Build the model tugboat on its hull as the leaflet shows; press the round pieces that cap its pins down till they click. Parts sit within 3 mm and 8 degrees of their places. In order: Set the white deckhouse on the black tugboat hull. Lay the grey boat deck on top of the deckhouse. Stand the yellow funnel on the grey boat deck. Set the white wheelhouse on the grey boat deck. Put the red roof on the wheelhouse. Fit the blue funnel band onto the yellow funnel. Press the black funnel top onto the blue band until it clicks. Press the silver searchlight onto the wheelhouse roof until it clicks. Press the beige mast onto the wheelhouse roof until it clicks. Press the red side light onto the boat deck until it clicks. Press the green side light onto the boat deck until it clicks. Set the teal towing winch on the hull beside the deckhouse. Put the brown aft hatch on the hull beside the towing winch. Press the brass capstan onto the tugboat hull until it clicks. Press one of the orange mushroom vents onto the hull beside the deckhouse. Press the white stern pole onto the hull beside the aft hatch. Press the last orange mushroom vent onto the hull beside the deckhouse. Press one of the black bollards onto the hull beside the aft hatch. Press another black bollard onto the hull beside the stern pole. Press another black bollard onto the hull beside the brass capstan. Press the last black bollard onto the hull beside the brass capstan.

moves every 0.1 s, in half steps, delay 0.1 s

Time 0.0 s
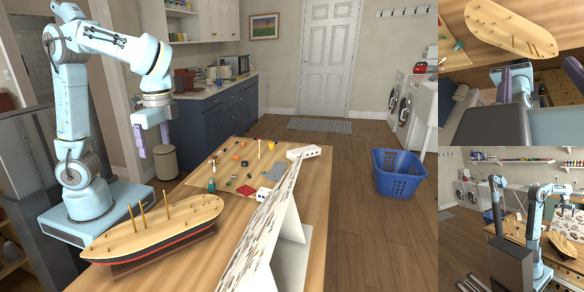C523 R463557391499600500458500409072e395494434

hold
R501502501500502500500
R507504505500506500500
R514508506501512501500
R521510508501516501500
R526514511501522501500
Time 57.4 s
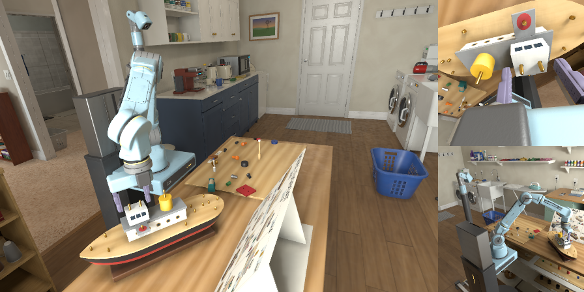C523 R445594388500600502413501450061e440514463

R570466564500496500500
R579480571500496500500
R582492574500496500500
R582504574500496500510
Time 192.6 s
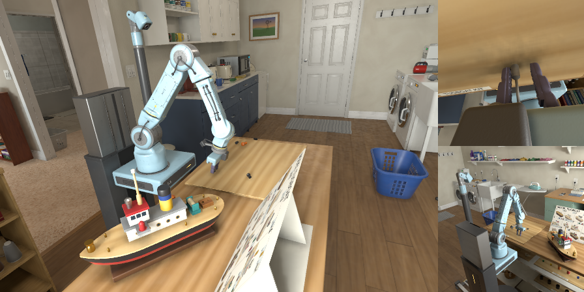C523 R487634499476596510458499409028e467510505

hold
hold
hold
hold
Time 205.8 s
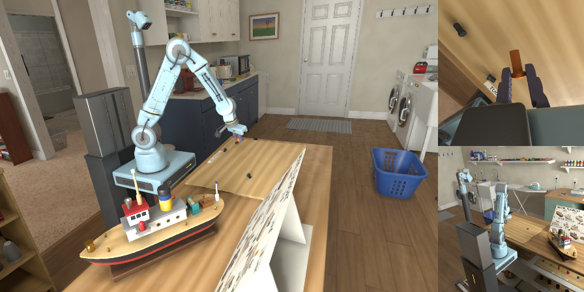C523 R517617543525595520563500422021e457503521

R471466392485522519500
R470468391486522520500
R470470391487522522500
R470474391487522522500
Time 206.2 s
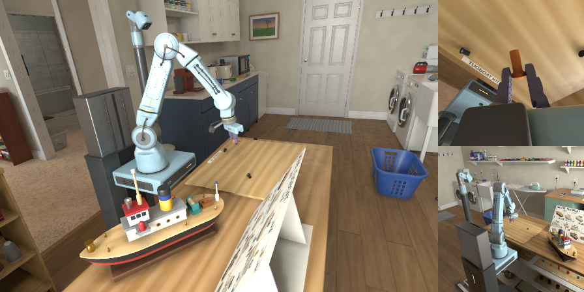C523 R510609520513599507550500413021e448499520

R468474392487522522500
R468476392489522523500
R471478392492520524500
R470480391492520524500
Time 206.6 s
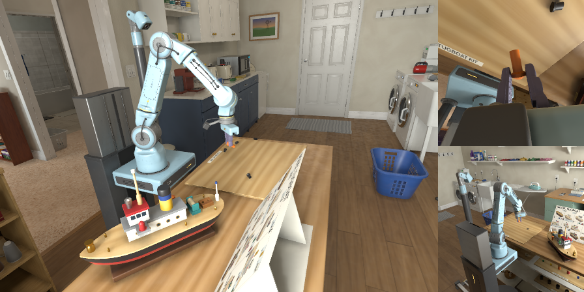C523 R503603497497600498535500406021e446498516

R468480392492522524500
R467480393493522525500
R468482395496522525500
R468484395496522525500
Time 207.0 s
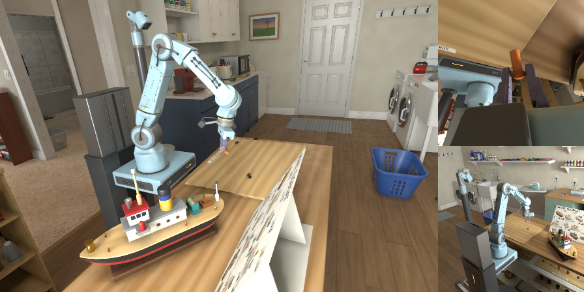C523 R496599474479598495519500402021e450500510

R468486395496522525500
R468488395497522524500e546534459
R468488395497522524500
R468490395500522524500
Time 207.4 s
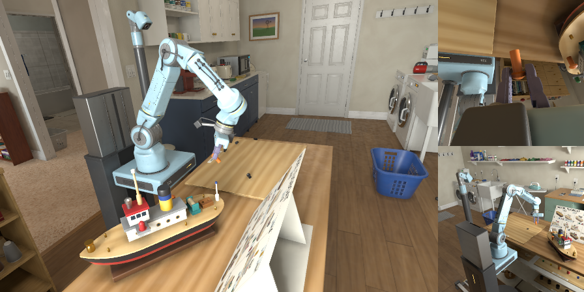C523 R488595451460592499502499400021e459506501

R467492393501522526500
R467494393501522526500
R468496398503520524500
R468500398504522523500
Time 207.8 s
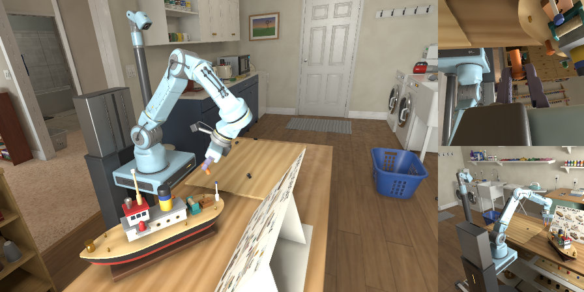C523 R481593428444583507486499401021e469518487

R468502398504522523500
R470506403506520524500
R471510408506520522500
R474518419506518519500
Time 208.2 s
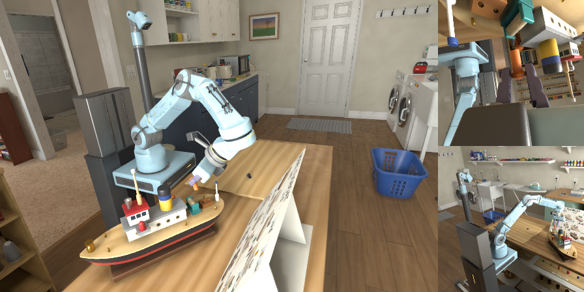C523 R474593406433571520470498405021e474536467

R477522435506514516500
R486528454505510512500
R493542474502506506500
R498542491
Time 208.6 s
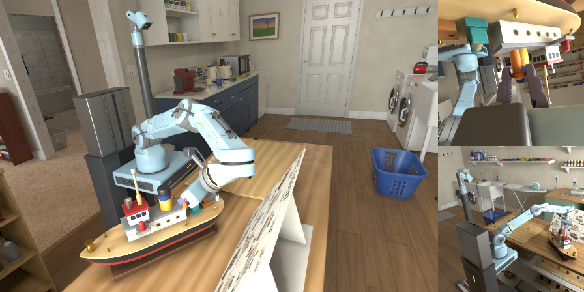C523 R470598391428562530460498408021e474557450

R501530499
R501520499
hold
hold
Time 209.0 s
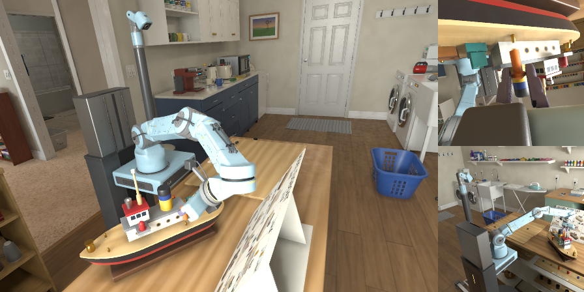C523 R470605390427561531459498409021e474562448

hold
R500502497
R499506496
R499506499501502501500
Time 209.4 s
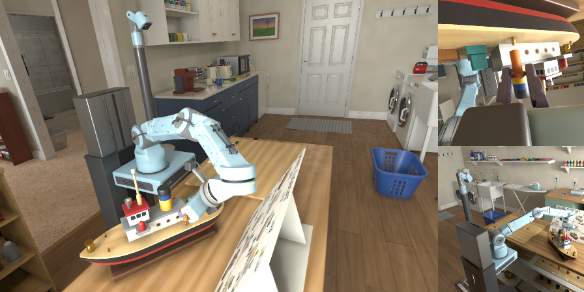C523 R470606389427561531459498409021e474562447

R500506500
R500508500500500500500
R500510500
R500510500
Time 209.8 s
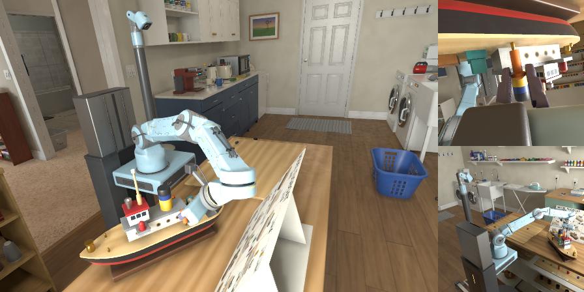C523 R469607389427561532458498409021e473564447

R500512500
R499516501
R499518501500500497500
R497516503502500496500
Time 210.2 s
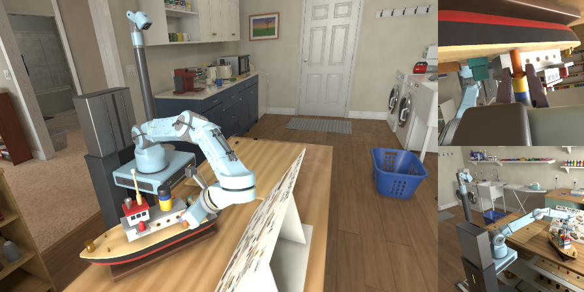C523 R469610390428561531459498409021e474564447

R496522501503500495500
hold
hold
R499512501501500499500
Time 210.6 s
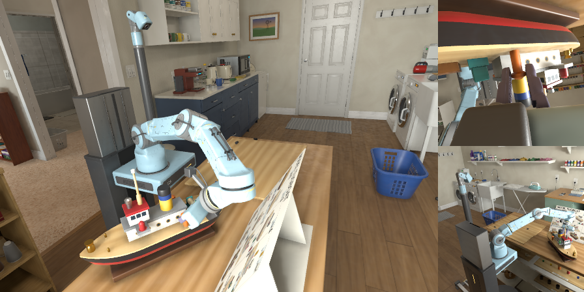C523 R469610389428562531459498409021e474563447

R501506501
R503500500499500499500
R503498500
hold
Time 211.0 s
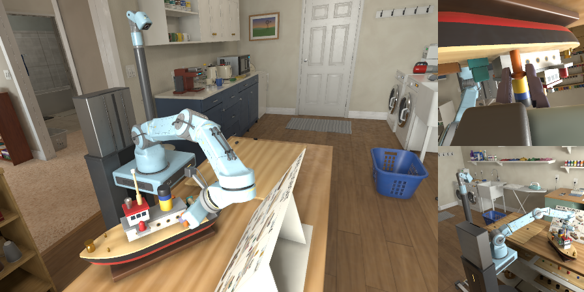C523 R469610389428562530459498409021e474563447

R503496500500500500500
hold
hold
R503498500499500499510
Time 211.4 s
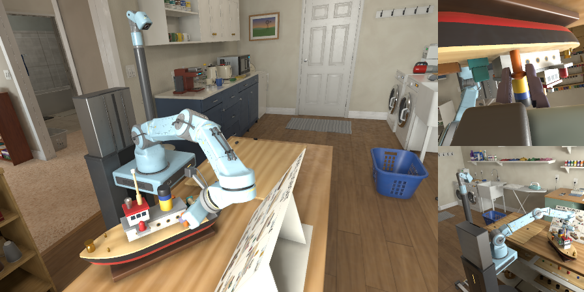C523 R469610389428562531459498409021e474563447

hold
R500498500
hold
R500498500
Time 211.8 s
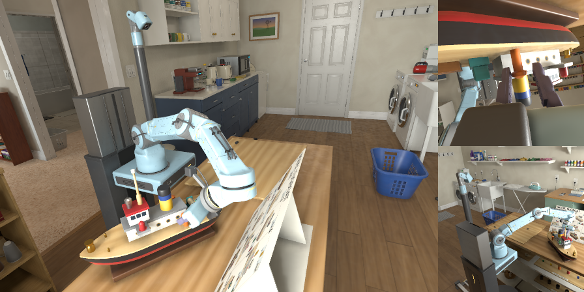C523 R470610390428563530459498409031e474563447

R506492500
R510482499
R516466500500498500500
R520456504501492501500
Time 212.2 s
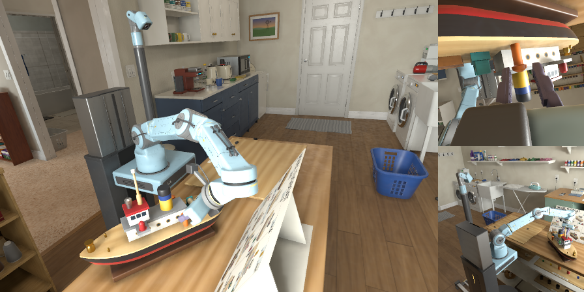C523 R471607389428563530460498409031e474563447

R521454521501482501500
R525456537500474500500
R525462550500466500500
R527472554500462500500
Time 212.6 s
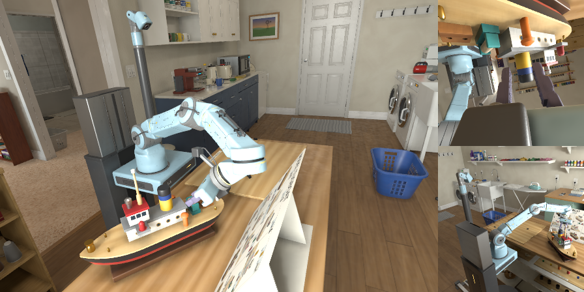C523 R476597395424562519474498404031e477555454

R528478555500460500500
R525482555500462500500
R525486555500462500500
R525490555499460501500
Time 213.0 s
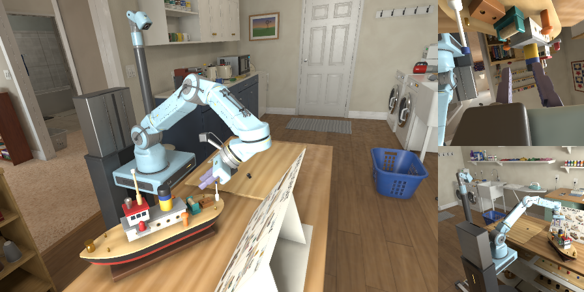C523 R481593407422562497503498400031e479537472

R526494557499462501500
R526496557501462501503
R526498557501462501500
R526502557500462500500
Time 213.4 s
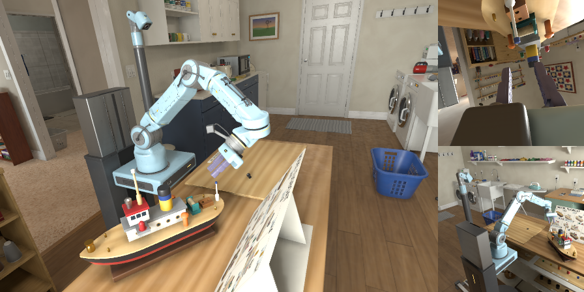C523 R487591419426562474532499405034e478526487

R526504557500462500500
R526506557500460500500e485468559
R526510557500462500500e487472554
R528512558499462501500e483476547
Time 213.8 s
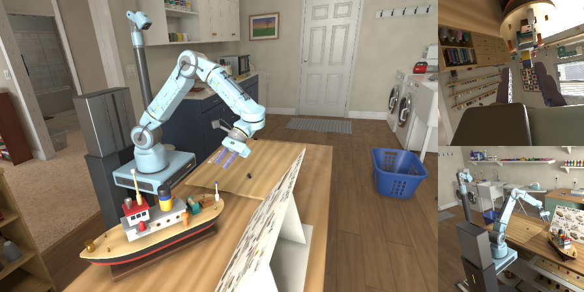C523 R493592431436562453558499419034e474518499

R529514557499462501500
R528516558500462500500
R528518558500462500500
R528520558500462500500
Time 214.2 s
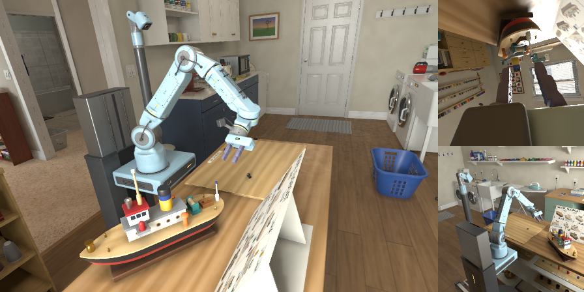C523 R499596444452561437579499439034e471513509

R529524560500460500500
R528526558500462500500
R529528560500462500500
R529532560499462501500
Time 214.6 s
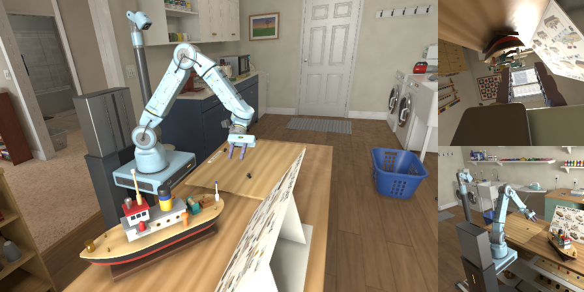C523 R506601457473561425594499465034e468510516

R529536560499462501500
R531540558500462500500
R532546560500462500500
R531550558500462500500
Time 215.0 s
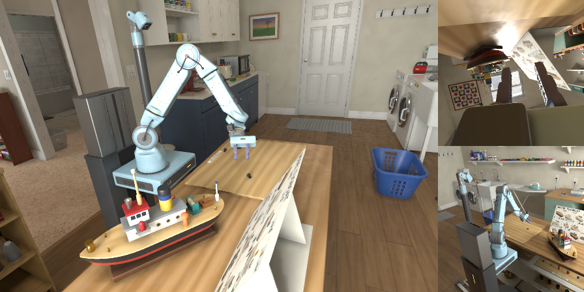C523 R512609470495560420600499493034e469511523

R528554553500464500500
R523552544500470500500
R519550534500476500500
R516546521500482500500
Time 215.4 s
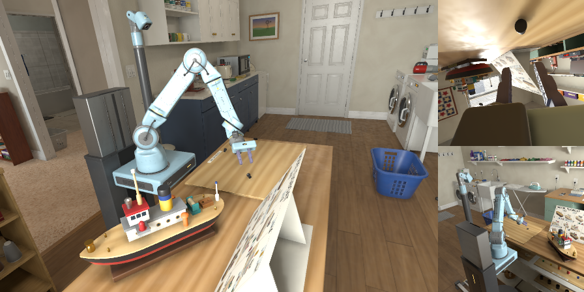C523 R518622481516560422598500520034e477517531

R509534508
R503522497500498500500
R502510496
R500504497
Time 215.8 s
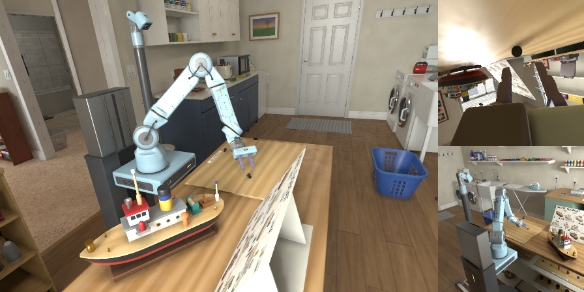C523 R520627482519560422597500524034e480521532

hold
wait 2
R502506496
R505516493500498500500
R506524489
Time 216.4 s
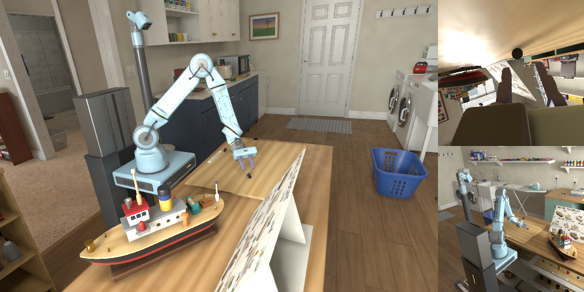C523 R520628481519560422597500524034e481521531

R506528486
R508524488
R507516493
hold
